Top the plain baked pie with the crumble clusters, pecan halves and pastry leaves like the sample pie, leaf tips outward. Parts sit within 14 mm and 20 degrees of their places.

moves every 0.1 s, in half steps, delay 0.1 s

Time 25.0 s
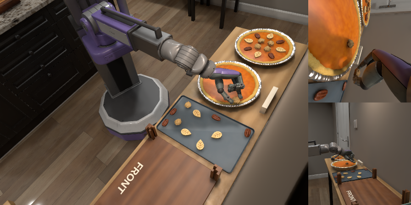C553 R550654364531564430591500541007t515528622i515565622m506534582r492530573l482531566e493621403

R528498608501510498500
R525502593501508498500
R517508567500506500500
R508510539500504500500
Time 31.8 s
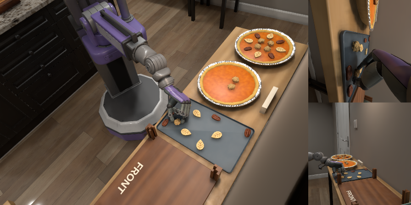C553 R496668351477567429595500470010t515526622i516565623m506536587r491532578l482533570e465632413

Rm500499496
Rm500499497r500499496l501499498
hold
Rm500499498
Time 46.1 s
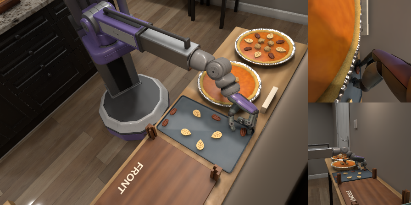C553 R552668337478573435595500468019t514522622i515574623m507537587r491531579l482533570e516630392

hold
Rt501501500i500493499
Rt501505500i501489499
Ri501492499
Ri500498500
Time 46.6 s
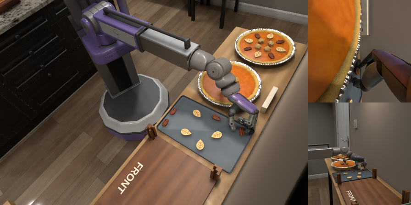C553 R551668337478573435595500468013t514523622i515566623m507537587r491531579l482533570e517630392

Rt501504500i500499500
Rt501504500i499500500
Rt501505500i500498500
Rt501505500i500498500
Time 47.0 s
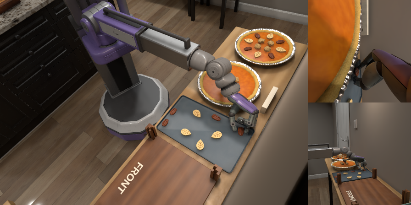C553 R551668337478573435595500468008t514527622i515564622m507537587r491531579l482533570e516630392

Rt501505500
Rt502505500i501496499
Rt502505500i501495499
Rt502502499i500499500
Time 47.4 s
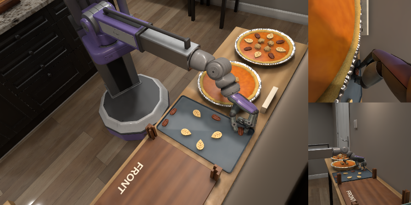C553 R551668337478573435595500468004t514531622i516562622m507537587r491531579l482533570e516630392

Rt502503499i500498500m500499498r500499497l501499499
Rm500498496r500499496l501499498
Rl501499497
Rt502504499m500499497r500499496
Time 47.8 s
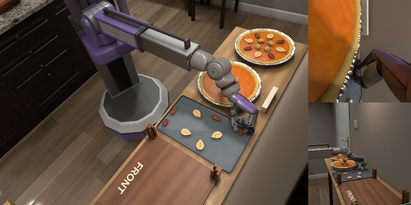C553 R551668337478573435595500468003t514531622i516562622m507535584r491531576l482532568e516630392

hold
R497496501m500500498
R498482503
R498464508501498498500
R498448531501486498500
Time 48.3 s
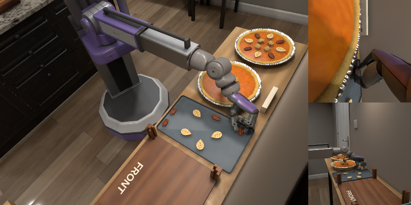C553 R552667337478573435595500468002t515531622i516562622m507535582r491530574l482531566e516629392

R498442559500472500500
R497454586500460500500
R497472602500452500500t499504499i500497499r500500498l501500500
R497488606500450500500
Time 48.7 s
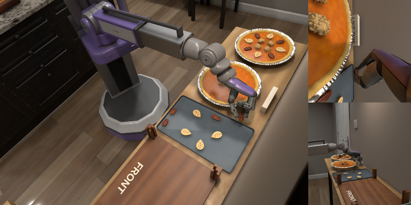C553 R552657348490573433599500486002t515532622i516562622m507535581r491530574l482531566e510620400

R498496600501452498500
R497498577501462498500
R497498554501472498500
R497498529
